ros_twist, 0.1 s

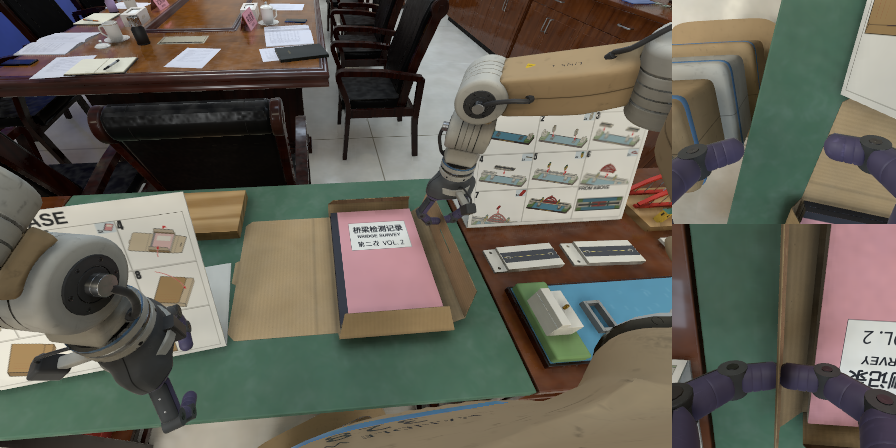R 395 -413 77, -2 -4 -100, 31 95 -4, 0, tips 0 -10 129, 0 4 129. L 258 104 159, -1 -2 -100, 100 -1 0, 52, tips 0 34 133, 0 -34 133. Base. Head -23 49. Camera 93 -33 563, 61 -26 -75, -39 -92 0

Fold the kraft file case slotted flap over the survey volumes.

right_twist: {linear: {x: 0.021, y: 0.058, z: -0.037}, angular: {x: -0.80, y: 0.28, z: 0.00}}
right_gripper: {position: 0.000}
right_thumb: {thumb_x: 0.000, thumb_y: 0.000, thumb_z: 0.000}
right_index: {index_x: 0.000, index_y: 0.000, index_z: 0.000}
left_twist: {linear: {x: 0.000, y: 0.000, z: 0.000}, angular: {x: 0.00, y: 0.00, z: 0.00}}
left_gripper: {position: 0.052}
left_thumb: {thumb_x: 0.000, thumb_y: 0.000, thumb_z: 0.000}
left_index: {index_x: 0.000, index_y: 0.000, index_z: 0.000}
cmd_vel: {linear: {x: 0.000, y: 0.000}, angular: {z: 0.00}}
head: {pan: 0.00, tilt: 0.00}
